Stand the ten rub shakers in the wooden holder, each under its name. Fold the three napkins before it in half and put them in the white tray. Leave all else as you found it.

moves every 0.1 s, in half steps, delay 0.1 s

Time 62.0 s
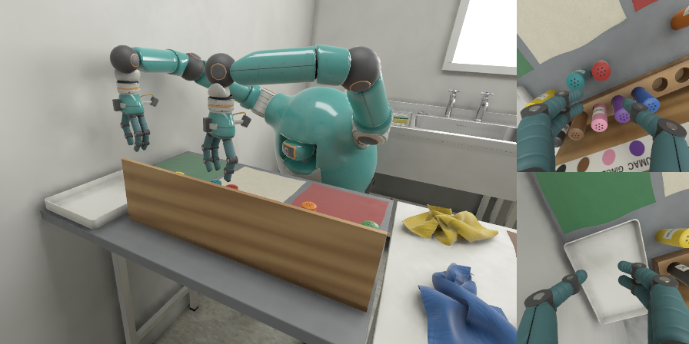C523 R412570465501600500573499432044t500469646i512529647m488530647e440520533 L479573423500600500554500416056t500537645i512464646m488464646e555509423

L484512543500536500500t500502500i500498500m500498500
L486512537500532500500i500498500
L488510531500528500500
L491506523500520500500
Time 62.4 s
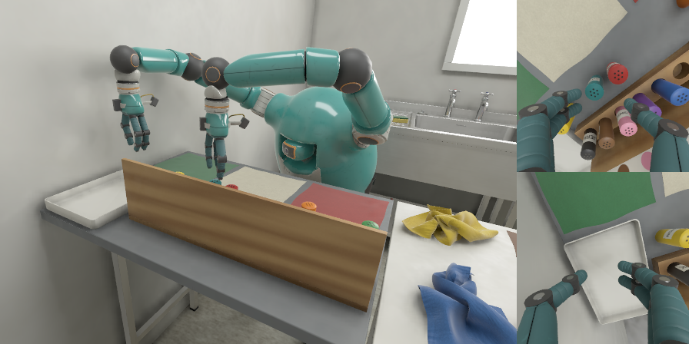C523 R412570465501600500573499432044t500469646i512529647m488530647e440520533 L476575432500600500531500405060t500539645i512462646m488462646e551510425

L494504515500512500500
L497504508500506500500
hold
hold
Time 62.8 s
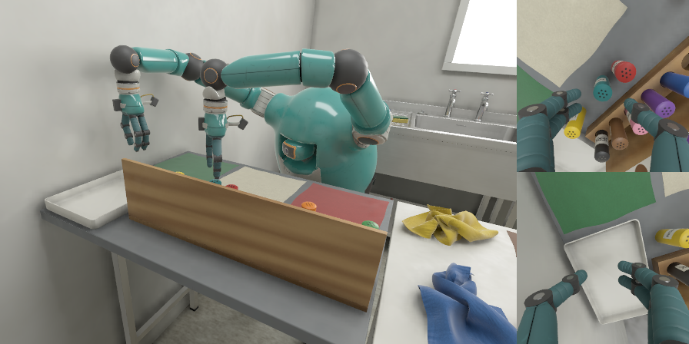C523 R412570465501600500573499432044t500469646i512529647m488530647e440520533 L475576435500600500523499403060t500539645i512461646m488462646e549510426

hold
L501506498t500499500i500501500m500501500
L503516500502500501500t500497500i500503500m500503500
L504524498t500496500
L504528498t500497500i500503500
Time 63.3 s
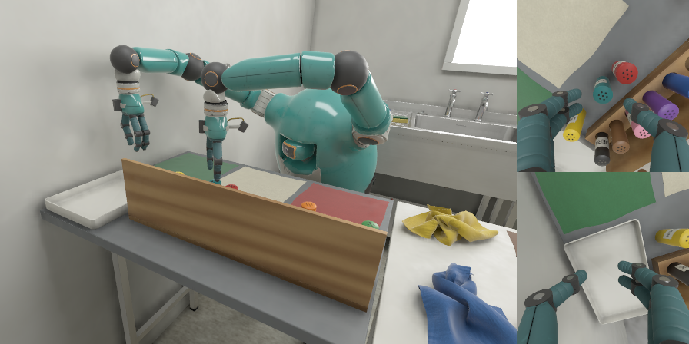C523 R412570465501600500573499432044t500469646i512529647m488530647e440520533 L475579435500600500523500403058t500538645i512463646m488463646e549511425

L501530498t500496500i500503500m500503500
L500528500t500499500
L499524502t500496500i500503500m500503500
L499518502t500500501i500501500m500501500
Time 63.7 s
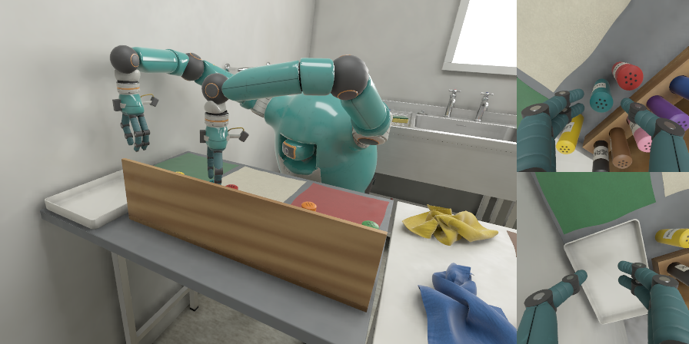C523 R412570465501600500573499432044t500469646i512529647m488530647e440520533 L476585435500600500523500403051t500535645i512466646m488466646e549513424

L500510500t500501500
Lt500501500
hold
Lt500495500i500504500m500504500
Lt500488500i500512500m500512500
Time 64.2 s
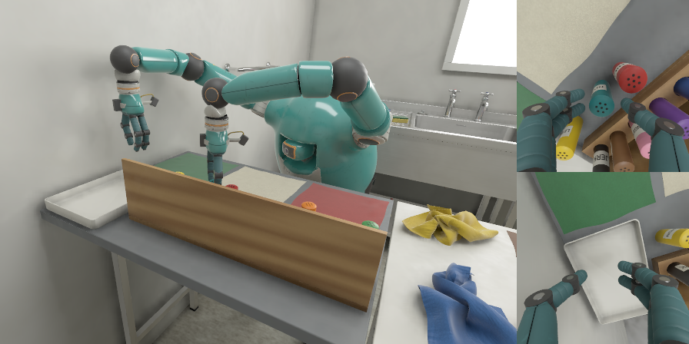C523 R412570465501600500573499432044t500469646i512529647m488530647e440520533 L476587435500600500523500403050t500534646i512466646m488467646e549514423

Lt500488500
Lt500489500i500512500m500512500
Lt500497499i500502499m500502499
Lt500494497i500503499m500505498
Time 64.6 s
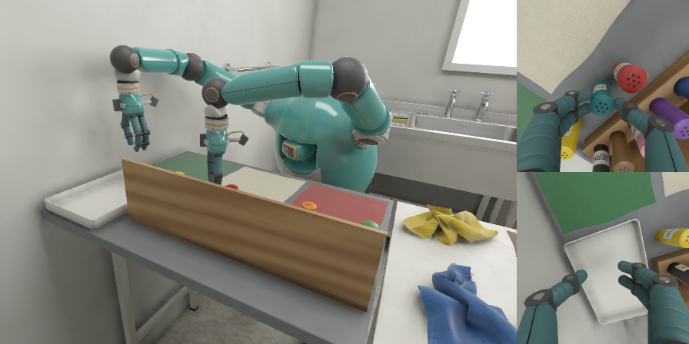C523 R412570465501600500573499432044t500469646i512529647m488530647e440520533 L476587435500600500523500403029t500524646i512479647m488476647e549514423

Lt500489496i500505498m500509497
Lt500488496i500507498m500510497
Lt500488496i500508498m500512497
Lt500492498i500505499m500509498
hold
Li500504499
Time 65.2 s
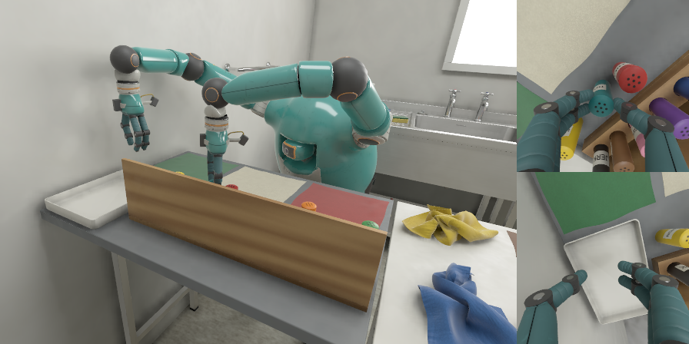C523 R412570465501600500573499432044t500469646i512529647m488530647e440520533 L476587435500600500523500403027t500522645i512479646m488476647e549514423

hold
L500496500
L500482500
L500464500
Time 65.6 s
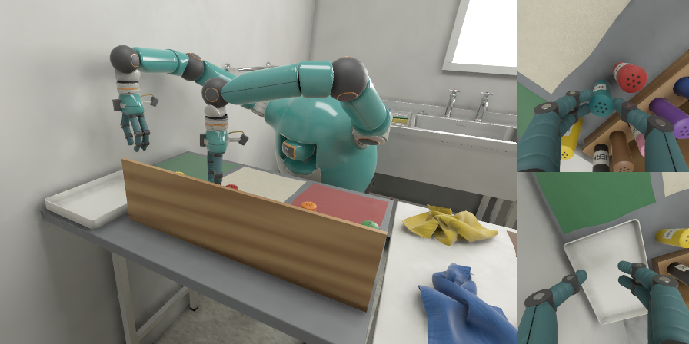C523 R412570465501600500573499432044t500469646i512529647m488530647e440520533 L476586435500600500523500403027t500522645i512479646m488476647e549514424

L502446501
L502436501500498500500
L502430497500494500500e507470517
L505430493500488500500t500490497i500506498m500510497
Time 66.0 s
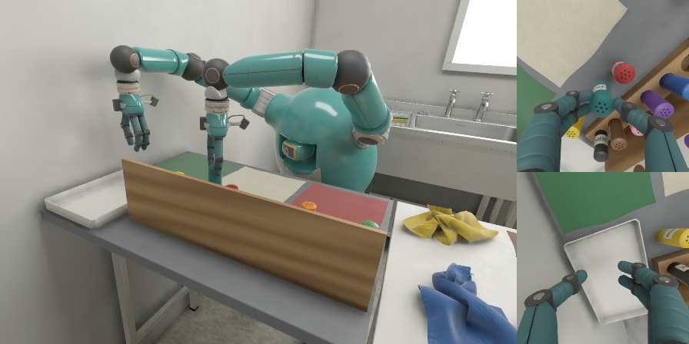C523 R412570465501600500573499432044t500469646i512529647m488530647e440520533 L476574435500600500524500403027t500522645i512479646m488476647e550511425

L510438490500482500500t500489496i500507498m500511497
L513450485501476498500t500488496m500512497
L524468473501474498500i500508498
L534484463500472500500t500488496
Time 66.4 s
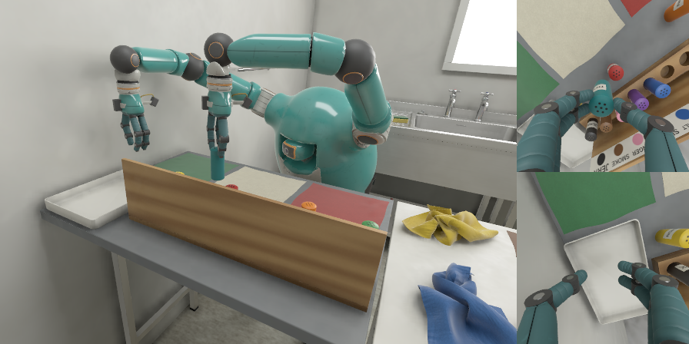C523 R412570465501600500573499432044t500469646i512529647m488530647e440520533 L478562432500600501538501407027t500522645i512480646m488476647e553505428

L548492450500470500500
L556494439500468500500
L556496435498468499500e552506468
L551496436498468499500e546512469
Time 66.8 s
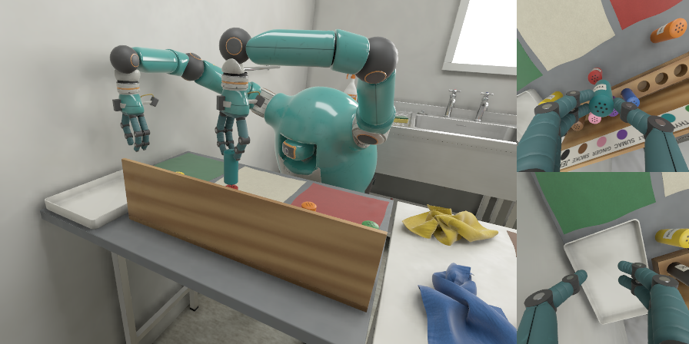C523 R412570465501600500573499432044t500469646i512529647m488530647e440520533 L489560420500600500558501419027t500522645i512480646m488476647e563504423

L542502437500468500500e539510476
L537508438501470498500
L532512437501470498500
L527516438500470500500
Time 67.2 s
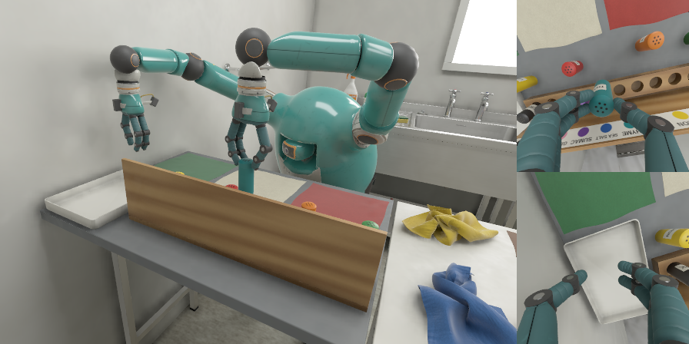C523 R412570465501600500573499432044t500469646i512529647m488530647e440520533 L498561407500600500576500435027t500522645i512480646m488476647e571506418

L518520447499476502500
L512524459498482499500
L505530472498486499500
L500534483500492500500
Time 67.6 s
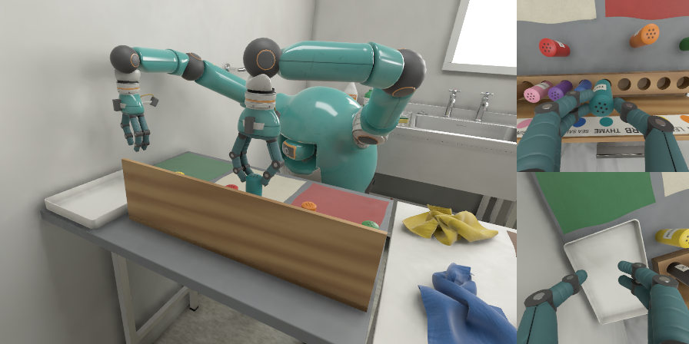C523 R412570465501600500573499432044t500469646i512529647m488530647e440520533 L502565396501600500586500448027t500522645i512480646m488476647e574509415

L499540487500494500500
L498542489500494500500
L497534493
L498524496
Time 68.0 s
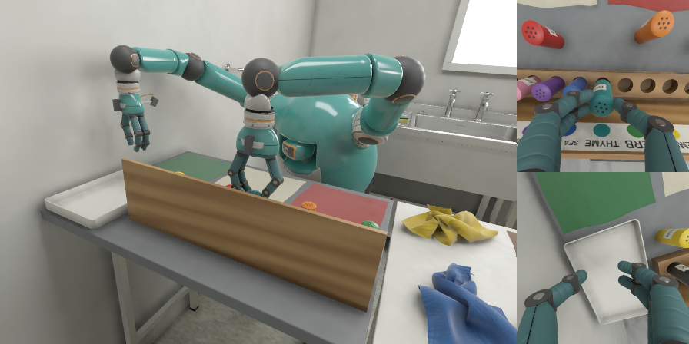C523 R412570465501600500573499432044t500469646i512529647m488530647e440520533 L502574393501600500588500453027t500522645i512480646m488476647e574512413

L500512497t500492498i500504499m500510497
hold
hold
Lm500509497
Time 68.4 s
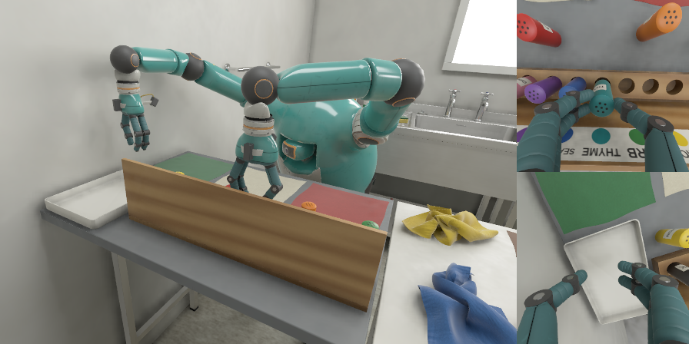C523 R412570465501600500573499432044t500469646i512529647m488530647e440520533 L501576393500600500588500453027t500523645i512480646m488477647e574514412

hold
L502502501500498503500
L503506502499498504500
L502510501498500503500
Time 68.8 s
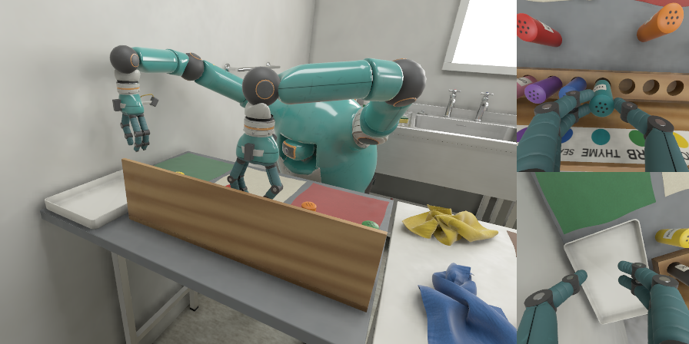C523 R412570465501600500573499432044t500469646i512529647m488530647e440520533 L502577393499600500589501453027t500523645i512480646m488477646e574514412

L499512502
L500518500
L500524500
L500524500t500490497i500505498
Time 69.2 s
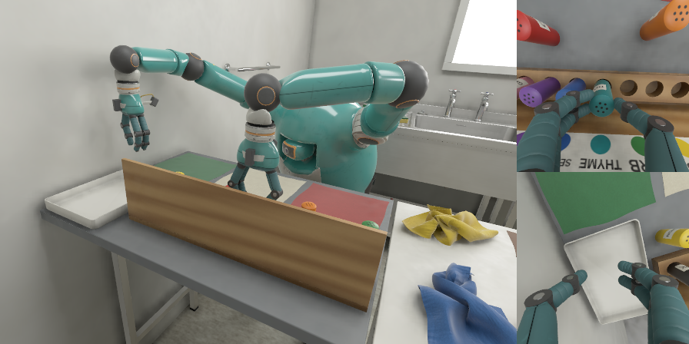C523 R412570465501600500573499432044t500469646i512529647m488530647e440520533 L502580393498600499588501453027t500523645i512480646m488477646e575514411

L500518500t500489496i500506498m500510497
L500510500t500488496i500507498m500512497
Lt500487496
hold
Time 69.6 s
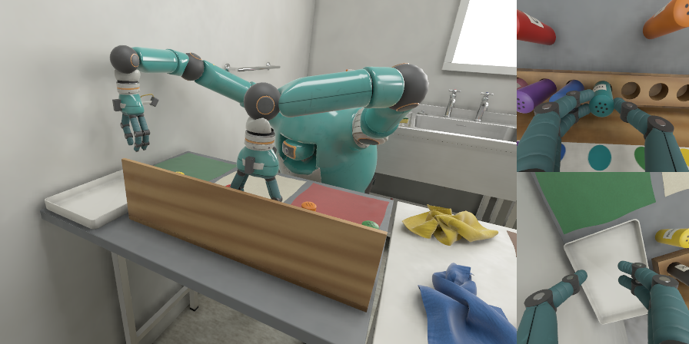C523 R412570465501600500573499432044t500469646i512529647m488530647e440520533 L502584393498600499588501453027t500522645i512480646m488477646e575516410

hold
Lt500494498i500504499m500506498
Lt500501500i500501500m500501500
Lt500502500i500499500m500499500
Lt500503500i500497500m500497500
Lt500503500i500496500m500496500
Lt500503500i500496500
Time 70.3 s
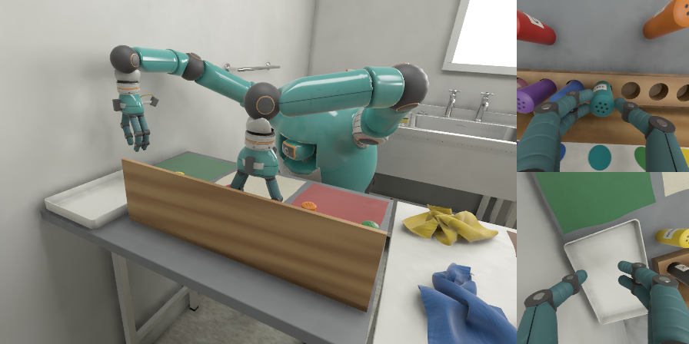C523 R412570465501600500573499432044t500469646i512529647m488530647e440520533 L502584393498600499588501453031t500525646i512479646m488475647e575516410

Lt500503500i500497500m500499500
Li500498500
hold
hold
